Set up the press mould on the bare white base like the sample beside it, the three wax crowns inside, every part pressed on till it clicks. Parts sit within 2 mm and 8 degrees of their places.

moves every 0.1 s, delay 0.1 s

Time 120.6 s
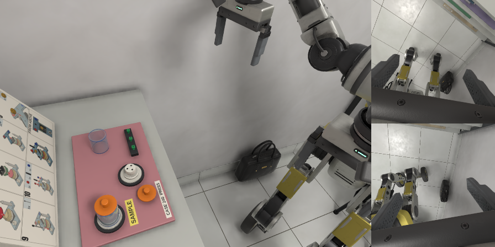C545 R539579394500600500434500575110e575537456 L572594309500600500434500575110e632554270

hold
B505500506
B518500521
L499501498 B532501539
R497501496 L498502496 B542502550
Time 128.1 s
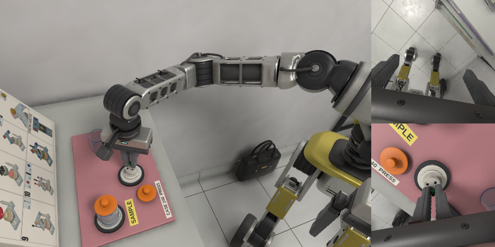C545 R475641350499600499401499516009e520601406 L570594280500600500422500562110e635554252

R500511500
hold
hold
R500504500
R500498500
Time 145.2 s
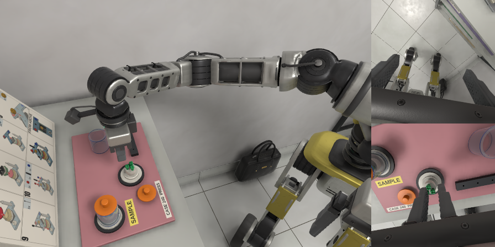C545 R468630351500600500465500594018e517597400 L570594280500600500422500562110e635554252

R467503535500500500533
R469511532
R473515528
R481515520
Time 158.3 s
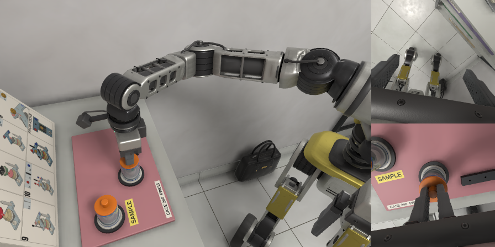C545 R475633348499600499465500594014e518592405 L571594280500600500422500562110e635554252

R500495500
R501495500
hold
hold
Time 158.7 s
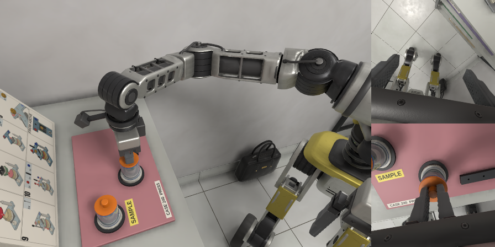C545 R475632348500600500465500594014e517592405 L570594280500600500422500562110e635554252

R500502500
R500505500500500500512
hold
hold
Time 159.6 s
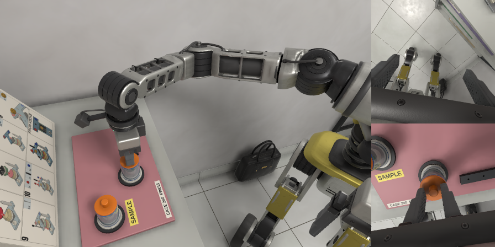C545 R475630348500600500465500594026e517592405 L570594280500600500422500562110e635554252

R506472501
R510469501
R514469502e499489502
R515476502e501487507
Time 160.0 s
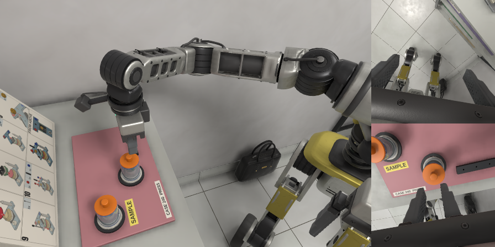C545 R479617349500600500465500594026e517588405 L570594280500600500422500562110e635554252

R514484502
R508493501
hold
R500500500
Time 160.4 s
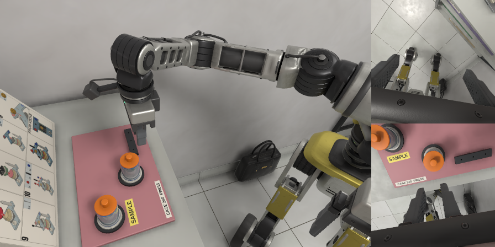C545 R483613349500600500465500594026e517586406 L570594280500600500422500562110e635554252

hold
hold
hold
hold
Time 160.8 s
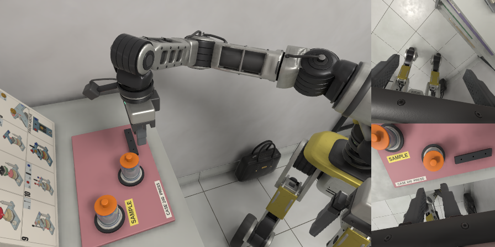C545 R483613349500600500465500594026e517586406 L570594280500600500422500562110e635554252

hold
hold
hold
hold
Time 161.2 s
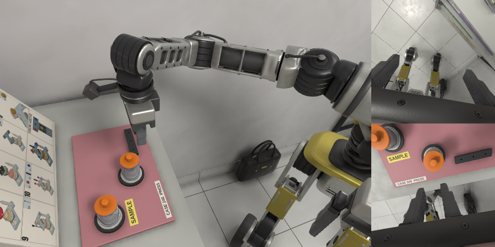C545 R483613349500600500465500594026e517586406 L570594280500600500422500562110e635554252

done
